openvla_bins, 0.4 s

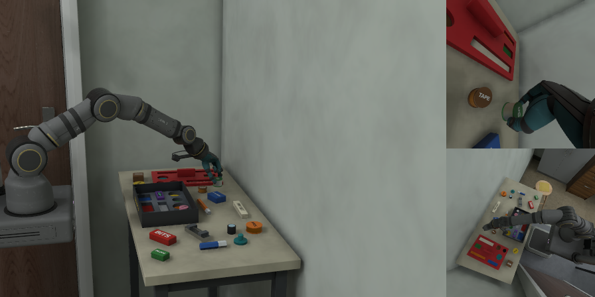R -20 107 1985, 35 93 7, 50 -25 83, 15, tips 13 20 104, 13 58 105, 5 37 57. Base. Camera 703, 1 -96 -28

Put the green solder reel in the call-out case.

71 117 76 140 120 120 2 128 128 128 128 128 128 128 128 127 128 128 128
